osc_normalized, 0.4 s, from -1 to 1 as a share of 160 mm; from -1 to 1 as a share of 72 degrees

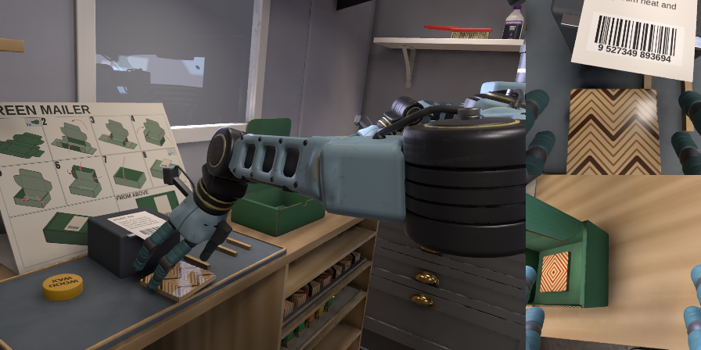R 468 -208 1020, 58 40 -71, -3 -86 -50, 112, tips 19 -66 131, 19 67 131, -19 66 131, -19 -66 131. L 457 414 939, 53 -2 -85, 5 -100 5, 97, tips 18 57 131, 19 -57 131, -19 -56 131, -19 57 131. Base. Camera 6 844 1226, 55 -80 -22, -81 -58 8

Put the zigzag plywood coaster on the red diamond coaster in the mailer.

[0.000, 0.000, 0.000, 0.000, 0.000, 0.000, -1.00, 0.000, 0.000, 0.000, 0.000, 0.000, 0.000, 0.000, 0.000, 0.000, 0.000, 0.000, 0.000, 0.022, -0.007, -0.084, 0.000, 0.000, 0.003, -0.70, 0.000, 0.014, -0.006, 0.000, -0.038, -0.007, 0.000, -0.038, -0.007, 0.000, 0.039, -0.007, 0.000, 0.000, 0.000]
